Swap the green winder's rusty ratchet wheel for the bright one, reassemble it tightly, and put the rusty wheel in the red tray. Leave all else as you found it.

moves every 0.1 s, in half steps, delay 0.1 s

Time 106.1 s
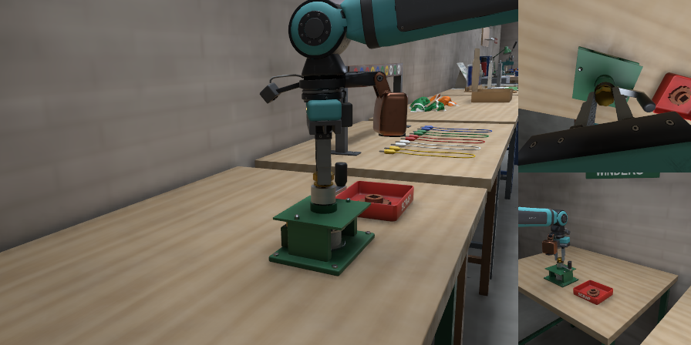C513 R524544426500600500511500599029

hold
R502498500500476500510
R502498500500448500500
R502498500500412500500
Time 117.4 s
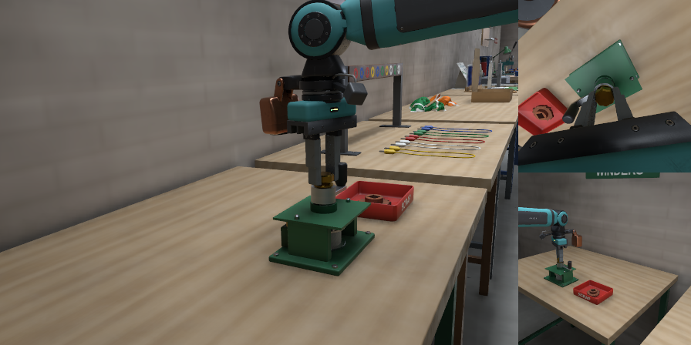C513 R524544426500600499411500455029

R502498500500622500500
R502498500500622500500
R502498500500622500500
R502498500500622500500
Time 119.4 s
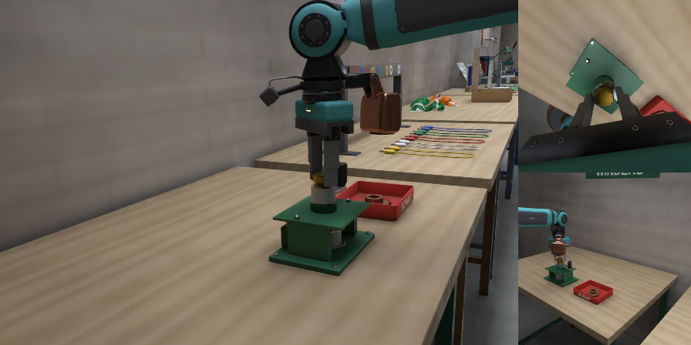C513 R524545426500600500451500587039

R502498498500378500500
R502496500500378500500
R502496500500378500500
R504498499500378502500
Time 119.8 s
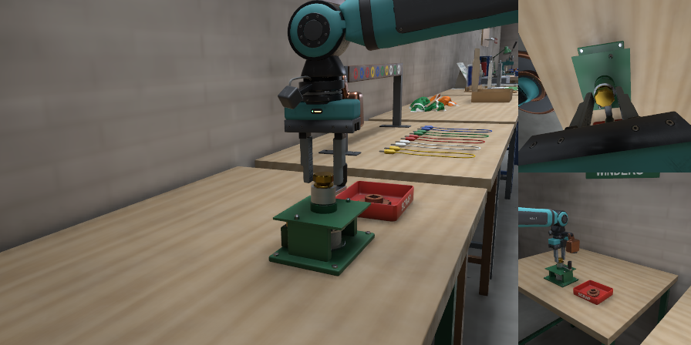C513 R524544426500600499404501529039

R503498497500378502500
R502498498500378502500
R502496498500378500500
R502498500500378500500
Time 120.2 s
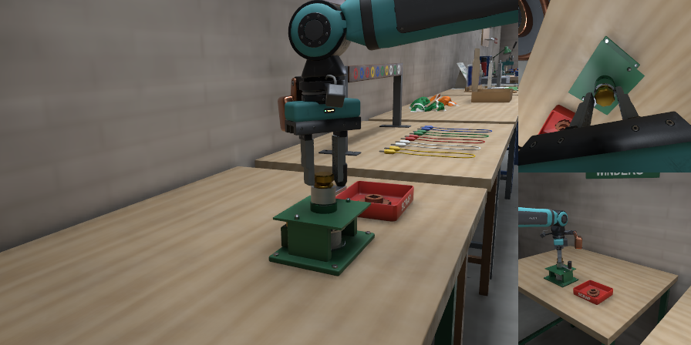C513 R524545426500600500412500453039

R502498500500378500500
R502498500500378502500
R502498498500378502500
R502496500500378500500
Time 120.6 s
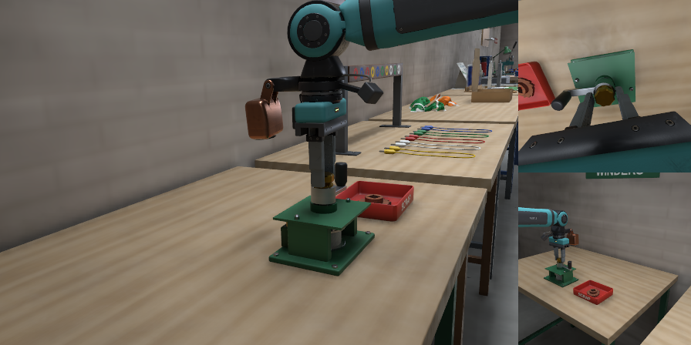C513 R524545426500600500470500405039

R502496500500378500500
R502498500500378500500
R502498498498378500500
R502498498498378500500
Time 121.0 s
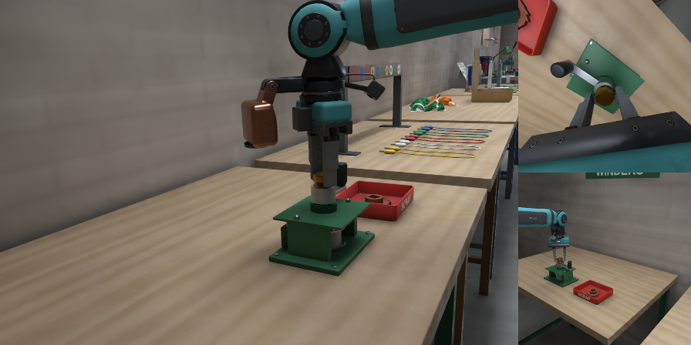C513 R524545426500600500545500411039

R502498500500378500500
R502498500500382500500
R502496500500394500500
R502498500500412500500
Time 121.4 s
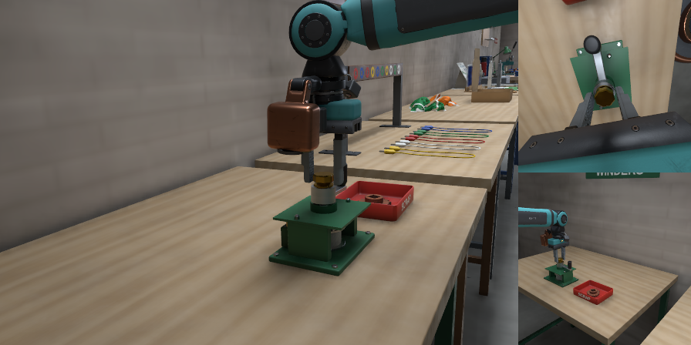C513 R524545426500600500594500465039

R502498500500446500500
R502498498500476500500
hold
hold
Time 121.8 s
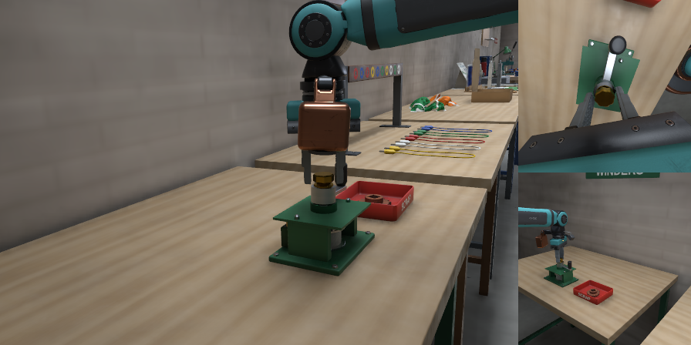C513 R524545426500600500599500489039

hold
R502496500500524500460
R502496500500552500500
R502498500500586500500
R502498500500610500500
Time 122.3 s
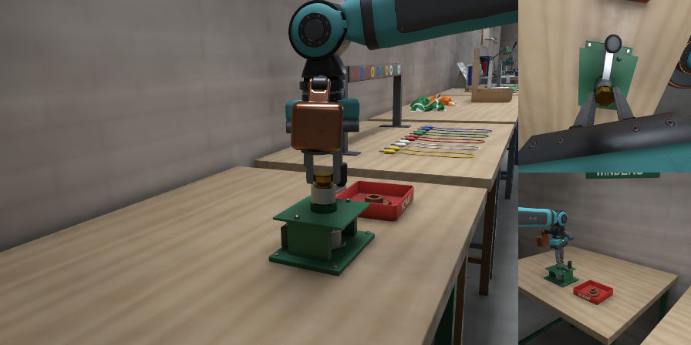C513 R524544426500600500595500469030

R502498498500626500500
R502498498500632500500
R502498498500632500500
R502498500500632500500
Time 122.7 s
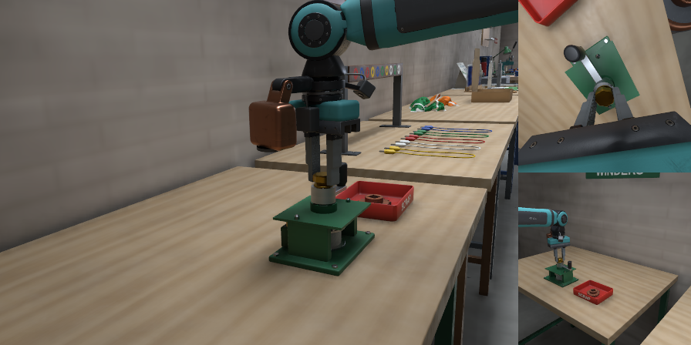C513 R524545426500600500545500411029

R502498500500630500500
R502498500500632500500
R502498500500632500500
R502498500500632500500
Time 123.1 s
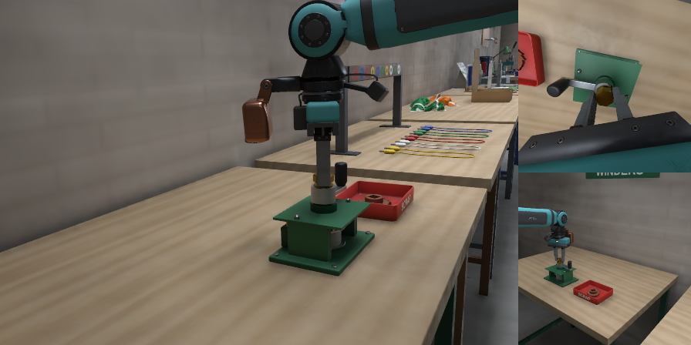C513 R524545426500600500465500407029

R502498500500630500500
R502498500500630500500
R502498500500632500500
R502498500500630500500
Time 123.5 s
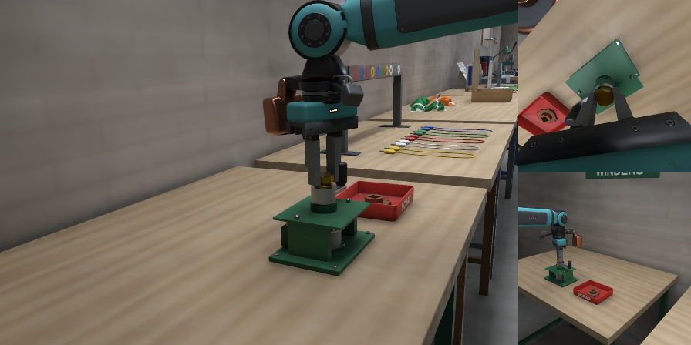C513 R524545426500600500407500463029

R502498500500616500500
R502498500500596500500
R502498500500568500500
R502498500500546500500
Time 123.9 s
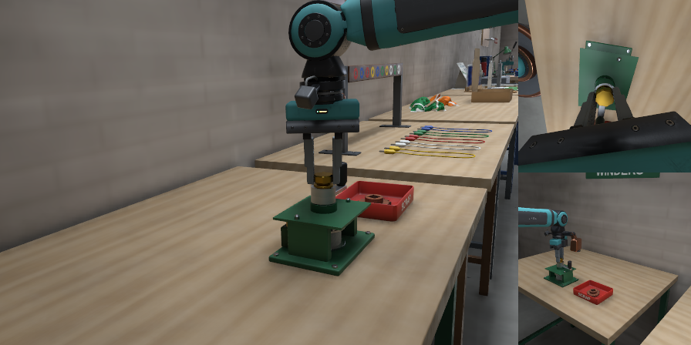C513 R524545426500600500405500531029

R502498500500532500500
R502498500500528500500
R502498500500528500500
R502498500500528500500
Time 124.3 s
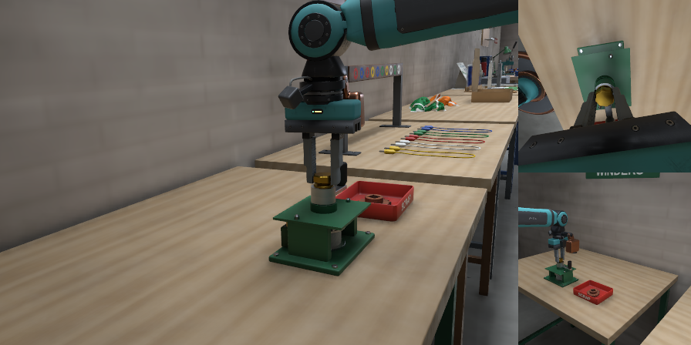C513 R524545426500600500414500550029

R502498500500524500500
R502498500500518500500
R502498500500512500500
R502498500500512500500
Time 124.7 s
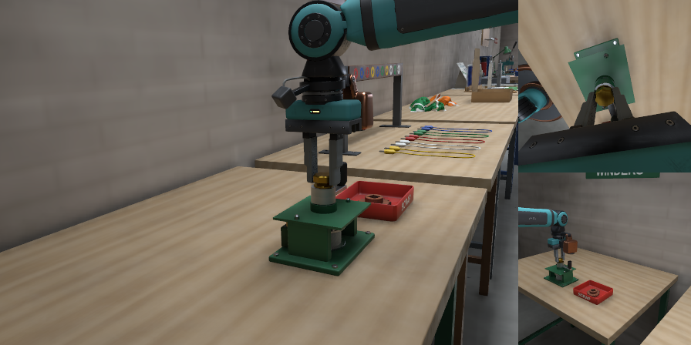C513 R524545426500600500421500561029

R502498500500512500500
R502498500500510500500
R502498500500508500500
hold
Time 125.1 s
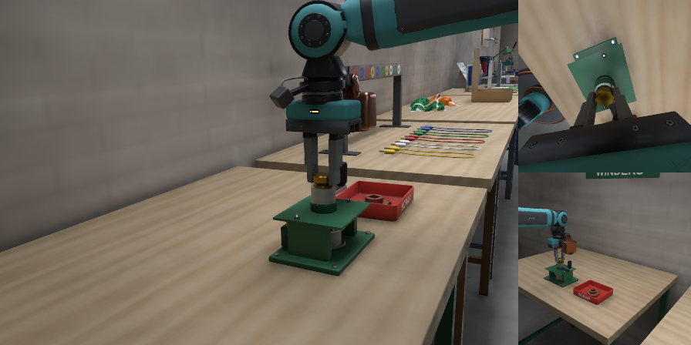C513 R524545426500600500423500564029

hold
R502498500500506500530
hold
hold
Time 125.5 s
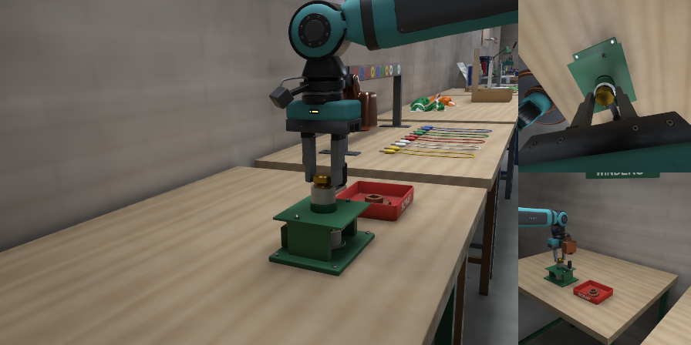C513 R524545426500600500425500566059

hold
R502494498
R502484498
R502468498
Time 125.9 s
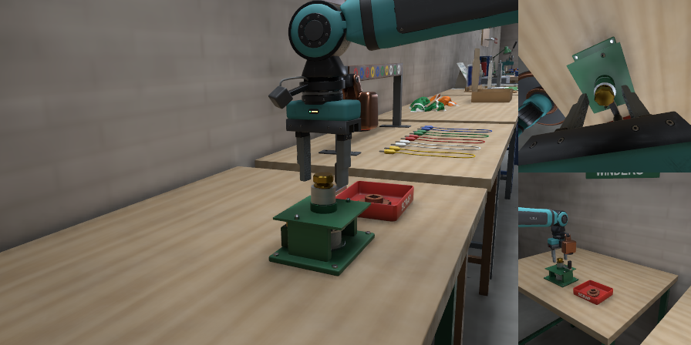C513 R524544426500600500425500567059

R503442497500496500500
R507422496502488500500
R523420493507464496500
R537432490513440493500
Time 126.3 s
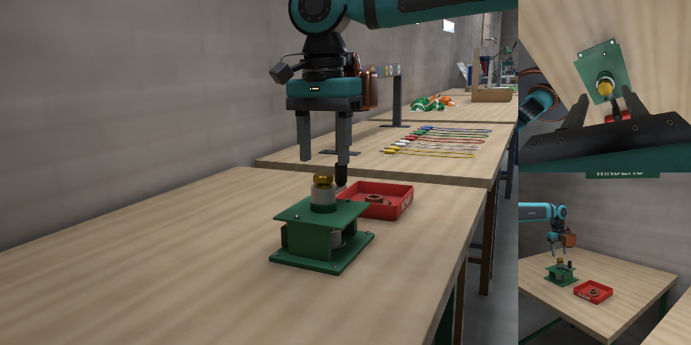C513 R525532425501600501420500560059

R546450486519424492500
R548464485521418491500
R548472485521416495500
R546474486522416497500
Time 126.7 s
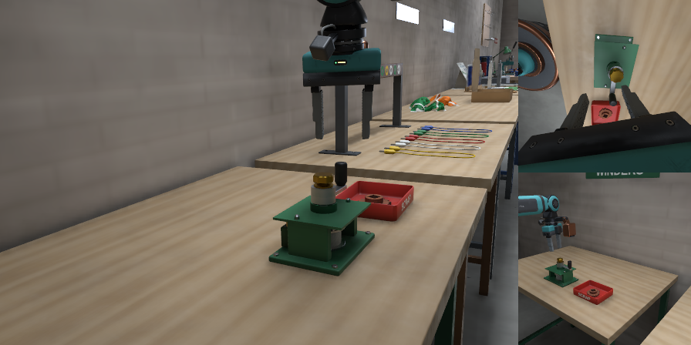C513 R533525423502599514401500514059

R546474486521416501500
R544474484521416503500
R542474484520416508500
R539474483519416510500
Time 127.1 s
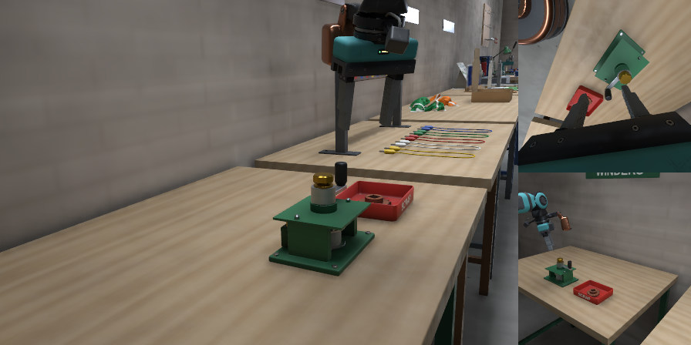C513 R541521420489596525408500461059

R537474483517422511500
R533478484515432511500
R528482486510444510500
R522484487506454509500
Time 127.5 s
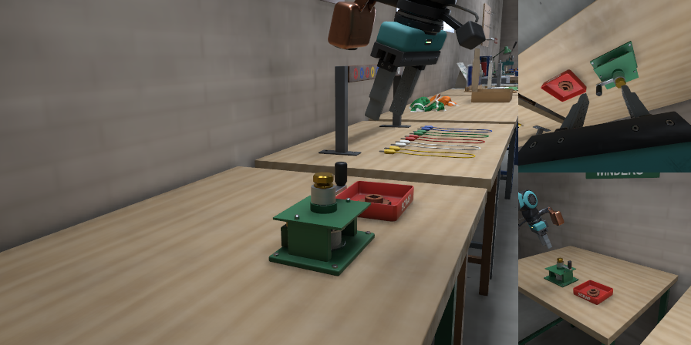C513 R547517418472592526434501425059

R516488490504468507500
R511492493503478505500
R507494496
hold
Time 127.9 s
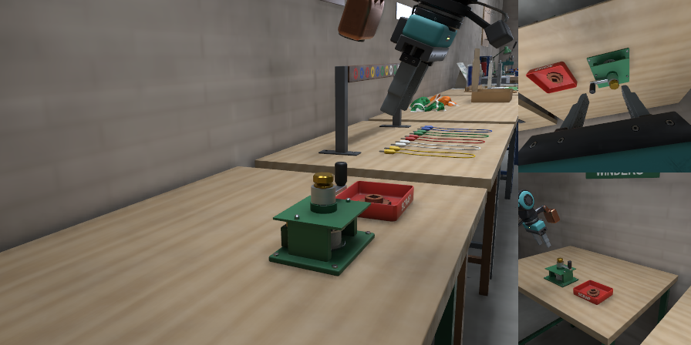C513 R549515416465591522447500415059

hold
hold
hold
hold
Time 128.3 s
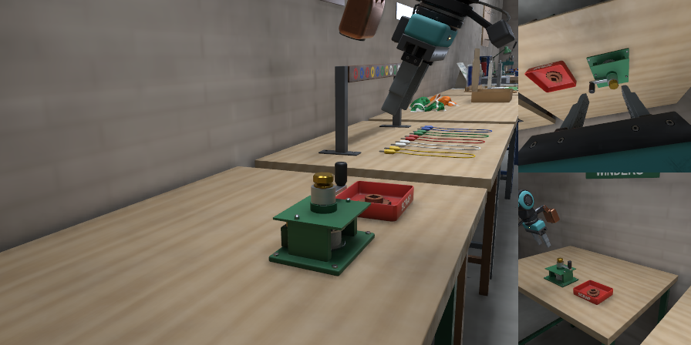C513 R549515416465591522447500415059

hold
hold
hold
hold
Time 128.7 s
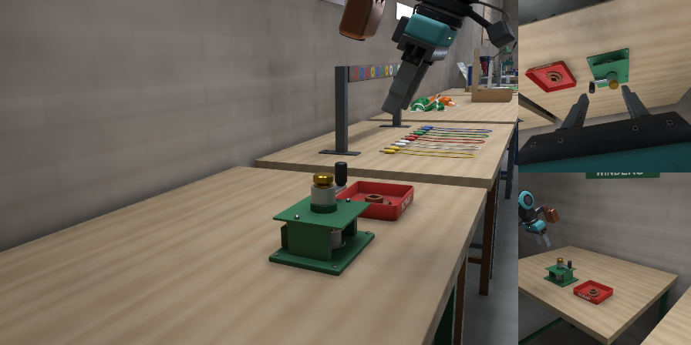C513 R549515416465591522447500415059

done
